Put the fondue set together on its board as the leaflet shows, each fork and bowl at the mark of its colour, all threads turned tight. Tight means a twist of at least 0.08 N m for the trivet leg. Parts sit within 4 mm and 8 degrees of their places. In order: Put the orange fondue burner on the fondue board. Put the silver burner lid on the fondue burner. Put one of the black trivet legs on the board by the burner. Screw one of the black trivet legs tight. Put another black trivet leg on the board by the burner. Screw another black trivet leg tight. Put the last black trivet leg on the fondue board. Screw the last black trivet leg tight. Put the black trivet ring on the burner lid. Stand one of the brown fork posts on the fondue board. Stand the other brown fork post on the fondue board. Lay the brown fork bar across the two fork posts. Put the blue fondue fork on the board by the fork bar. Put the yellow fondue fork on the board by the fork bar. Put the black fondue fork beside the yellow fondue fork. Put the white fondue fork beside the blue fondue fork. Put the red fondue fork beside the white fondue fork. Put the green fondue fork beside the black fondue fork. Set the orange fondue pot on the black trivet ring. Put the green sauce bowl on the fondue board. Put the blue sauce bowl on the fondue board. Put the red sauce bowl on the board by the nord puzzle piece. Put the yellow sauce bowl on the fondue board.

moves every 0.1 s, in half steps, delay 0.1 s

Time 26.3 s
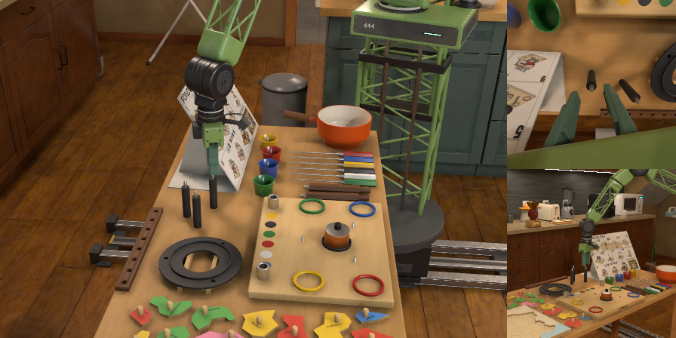C529 R474695596500600500518500402040e519542653

R500546500
R500548500
R500544500
R500530500
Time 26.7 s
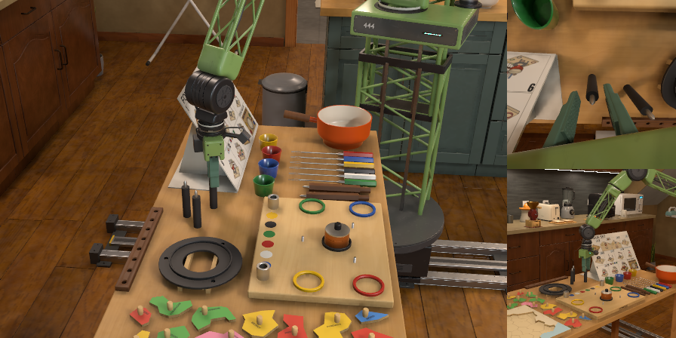C529 R474705596500600500518500402040e517549651

R502522501
hold
R500502500
R500500500502500501460
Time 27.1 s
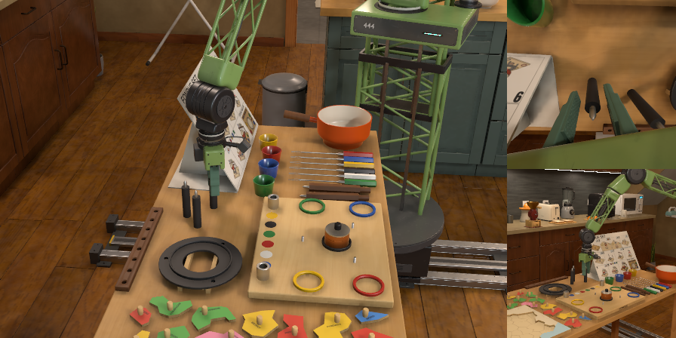C529 R474710596500600500518500402040e516553650

R500500500
hold
hold
hold
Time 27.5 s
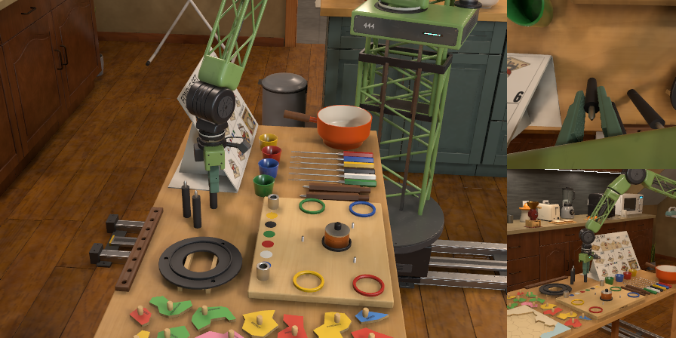C529 R474710596500600501518501402019e516553650

hold
hold
hold
R500490500
R502480497
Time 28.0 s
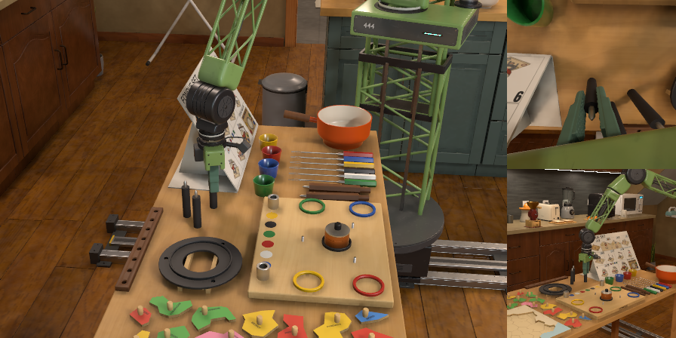C529 R474710596500600501518501402018e516553650

R514476490
R530478479
R552476464
R572470451
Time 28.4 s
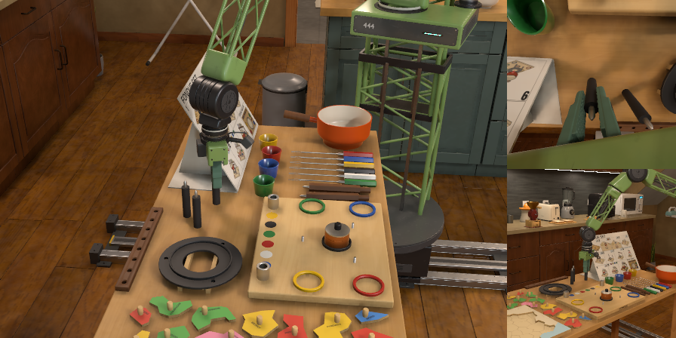C529 R477705594500600501518501402018e519550649

R592468443500496500500
R606466440500490500500
R612472444498478499500
R618478450498466499500
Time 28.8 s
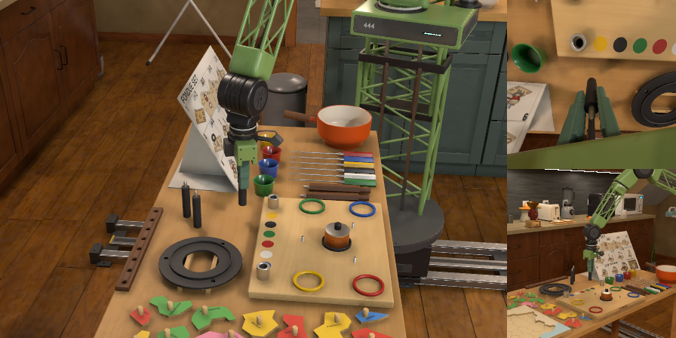C529 R496699582500600500522501402018e533544642

R621482457500456500500
R624488463500450500500
R627496470501448498500
R626498474501448498500
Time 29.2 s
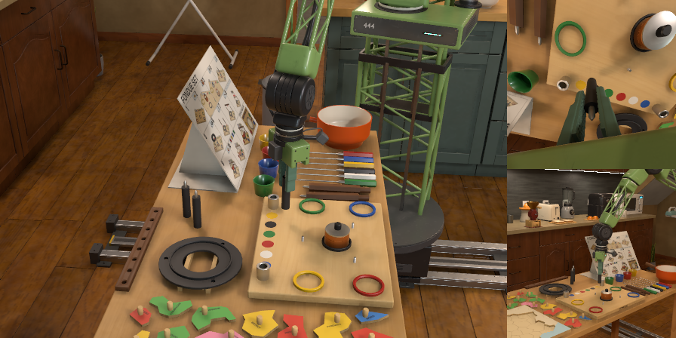C529 R522695572499600500551500414018e551539635

R621502478500454500500
R611506483498462499500
R590510489498474499500
R568512494500486500500
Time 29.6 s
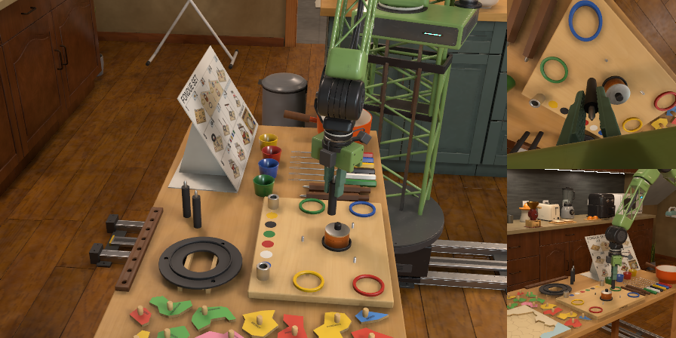C529 R549695567500600500578500437018e569536629

R540514497501494498500
R517516499
R504510500
R503502499500500500500
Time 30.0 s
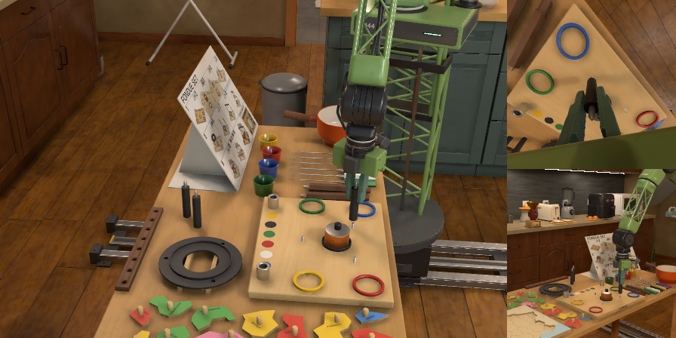C529 R559698566500600500582500442018e575538626

hold
hold
hold
hold
R497506501
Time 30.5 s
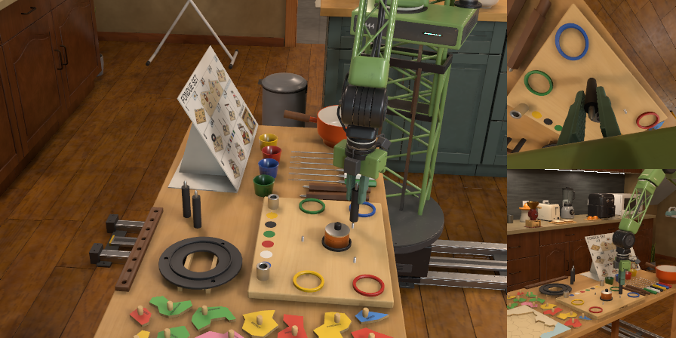C529 R559699566500600500582500442018e575538626

R497512501
R500516500
R500516500
R500516500
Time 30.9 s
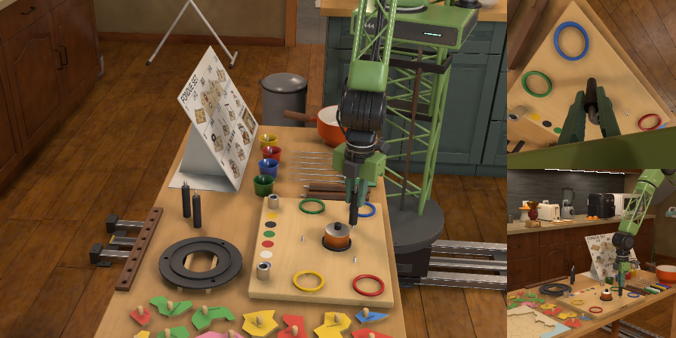C529 R559701566500600500582500442018e575540625

R500514500
R500508500
hold
hold
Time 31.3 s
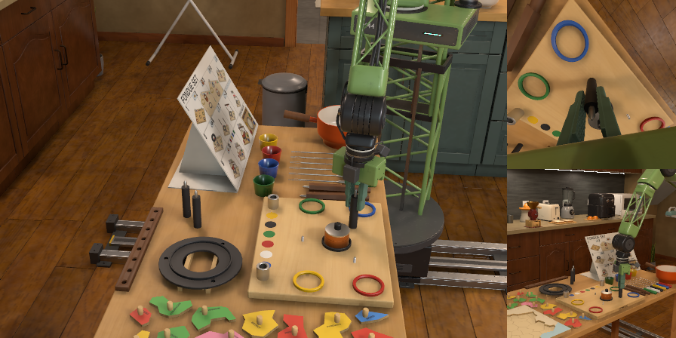C529 R559704567500600500582500442018e575542625

R500500500500516500500
R500500500500536500500
R500500500500556500500
R500500500500570500500
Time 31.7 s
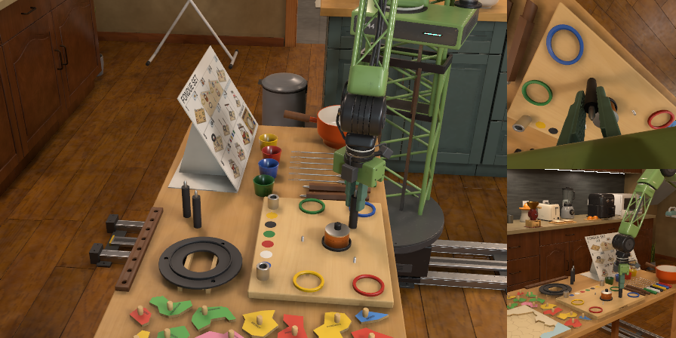C529 R559704566500600500570500428018e575542625

R500500500500578500500
R499500502500580500500
R499500502500578500500
R499500502500578500500
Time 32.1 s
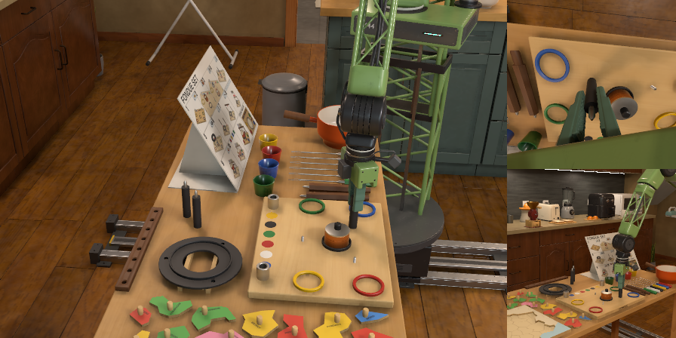C529 R559704566500600500518500402018e575542625

R499500502500580500500
R498500503502580501500
R498500503502580501500
R498500503502580501500
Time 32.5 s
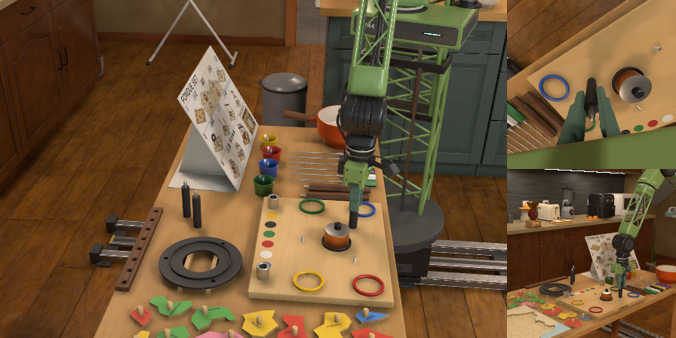C529 R559704566500600500459500409018e575542624

R500500504502578501500
R500500504502578501500
R500500504502580501500
R498500506502580501500
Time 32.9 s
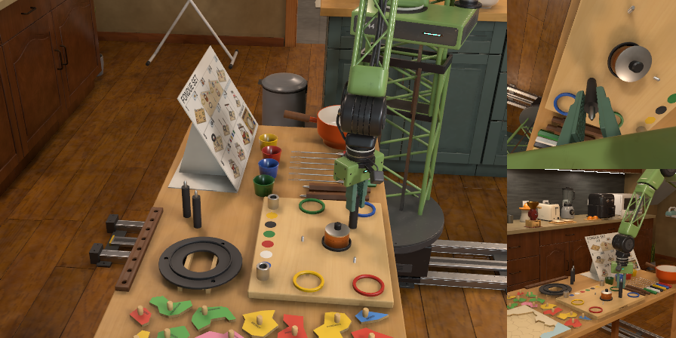C529 R559704566500600500415500448018e575542624

R498500506502580501500
R500500507502580501500
R501500506500580500500
R501500506501578498500
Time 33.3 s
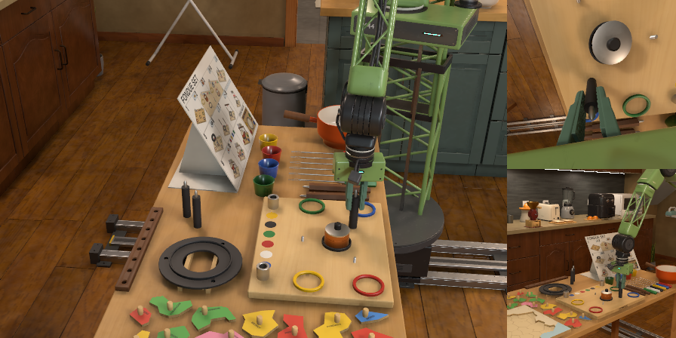C529 R559704566500600500400500506018e575542625

R501500506501578498500
R501500506503580499500
R501500506501580498500
R504500505501580498500
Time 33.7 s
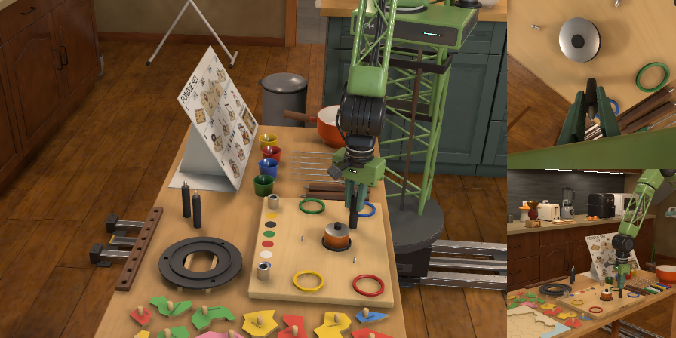C529 R558704566500600500421500561018e575542625

R504500505501578498500
R504500505501578498500
R504500505501580498500
R504500505501580498500
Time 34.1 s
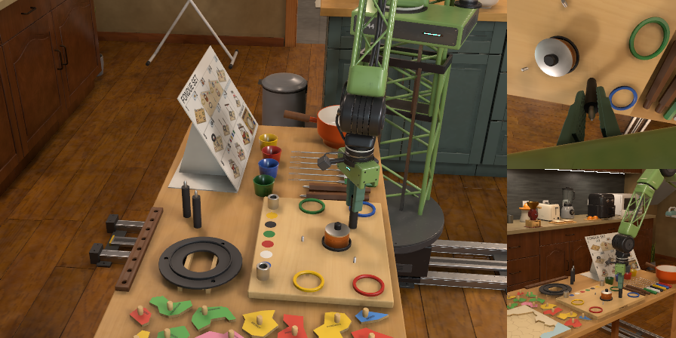C529 R558704566500600500470500595018e575542625

R505500503501578498500
R503500502501578498500
R503500502501580498500
R503500502500580500500
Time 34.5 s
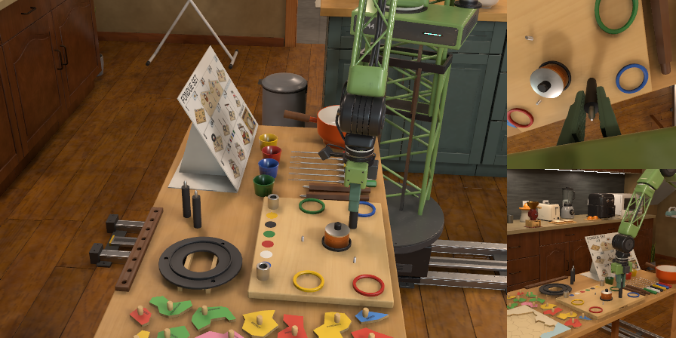C529 R558704566500600500529500596018e575542625

R504500500498580499500
R504500500498580499500
R504500500500578500500
R503500499498578499500
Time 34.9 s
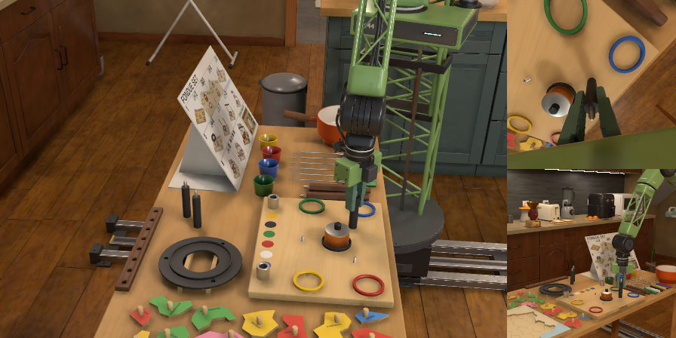C529 R558704567500600500579500562018e575542625

R503500499498578499500
R503500499500572500500
R503500499498562499500
R503500499498538499500
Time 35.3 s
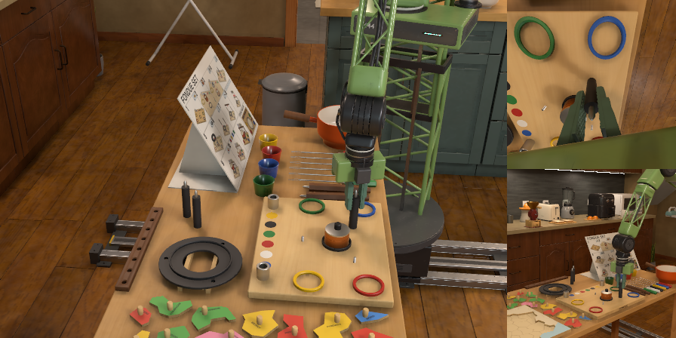C529 R558704567500600500599500511018e575542625

R501500498500514500500
hold
hold
R501500498498482499510
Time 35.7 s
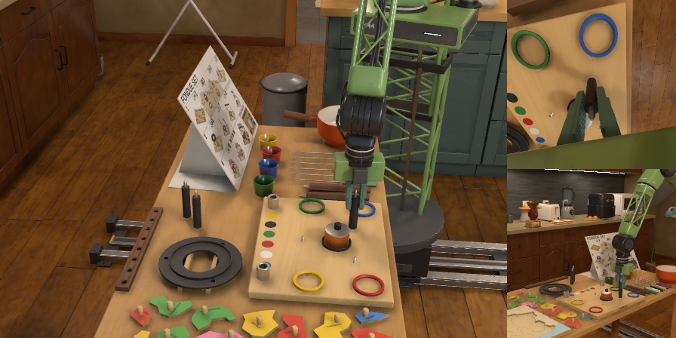C529 R559704567500600500600500499018e575542625

R501500498498464499509
R501500498500444500500
R500500500500428500500
R500500500500422500500
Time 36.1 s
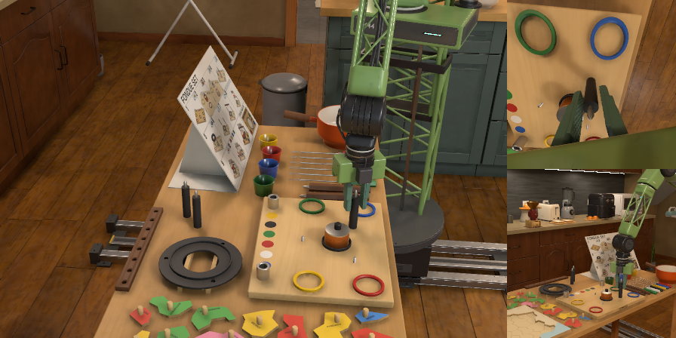C529 R559704566500600500595500531028e575542624

R500500500500420500500
R500500500500420500500
R500500500500420500500
R500500500500422500500
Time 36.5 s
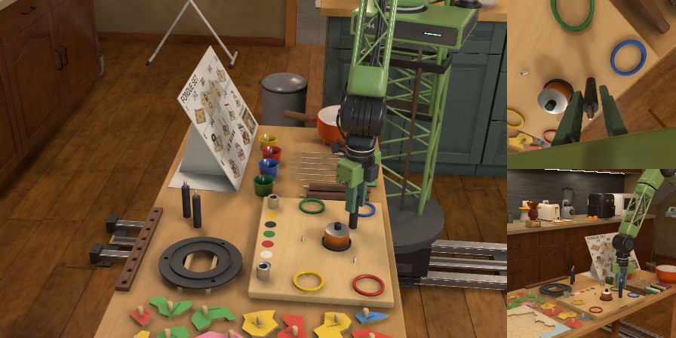C529 R559704566500600500561500579028e575542624

R500500500500422500500
R500500500500420500500
R500500500500420500500
R500500500500422500500
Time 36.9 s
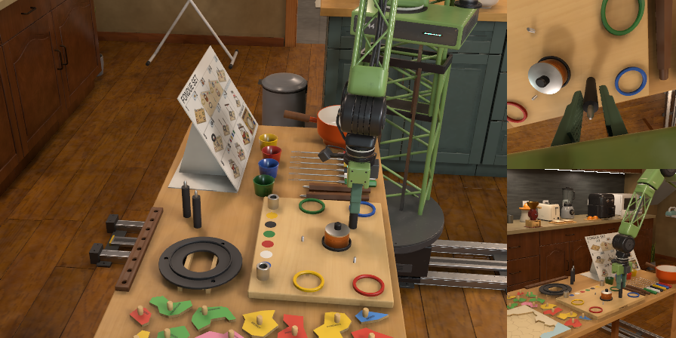C529 R559704566500600500505500600028e575542624

R500500500500422500500
R500500500500420500500
R500500500501420498500
R500500500501422498500
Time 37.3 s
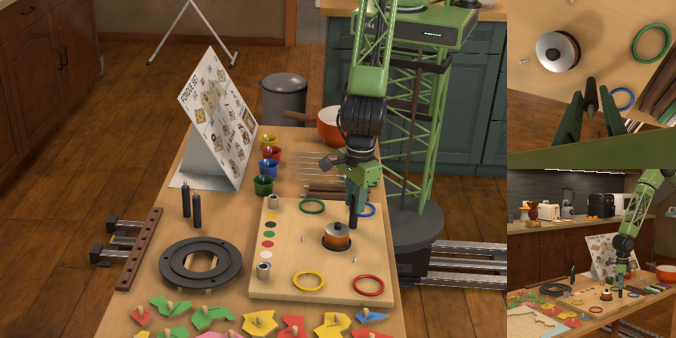C529 R559704566500600500447500585028e575542624

R500500500500422500500
R500500500500420500500
R500500500500420500500
R500500500500418500500
